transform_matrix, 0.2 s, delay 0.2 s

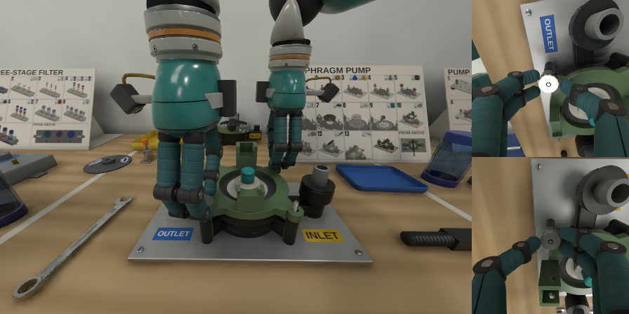R 476 -78 86, 0 1 -100, -100 -4 -1, 22, tips 0 -21 145, 12 19 146, -12 18 146. L 361 41 85, -1 -1 -100, 98 -21 -1, 24, tips 0 21 145, 12 -21 146, -12 -20 146. Base. Head 0 25. Camera 200 0 215, 91 0 -42, 0 -100 0
right matrix: 0.043 -0.999 0.005 0.476 -0.999 -0.043 0.006 -0.078 -0.006 -0.005 -1.000 0.086; gripper: 0.022; thumb: 0.000 -0.021 0.145; index: 0.012 0.019 0.146; middle: -0.012 0.018 0.146
left matrix: 0.208 0.978 -0.011 0.361 0.978 -0.208 -0.008 0.041 -0.010 -0.009 -1.000 0.085; gripper: 0.024; thumb: 0.000 0.021 0.145; index: 0.012 -0.021 0.146; middle: -0.012 -0.020 0.146
base: 0.000 0.000 0.000
head: 0.000 0.438

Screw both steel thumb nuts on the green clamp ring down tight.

right matrix: 0.756 -0.654 0.005 0.476 -0.654 -0.756 0.005 -0.077 0.001 -0.007 -1.000 0.086; gripper: 0.017; thumb: 0.000 -0.018 0.145; index: 0.012 0.016 0.147; middle: -0.012 0.016 0.147
left matrix: -0.569 0.822 -0.014 0.361 0.822 0.569 -0.010 0.042 0.000 -0.017 -1.000 0.085; gripper: 0.018; thumb: 0.000 0.018 0.145; index: 0.012 -0.017 0.146; middle: -0.012 -0.016 0.146
head: 0.002 0.437
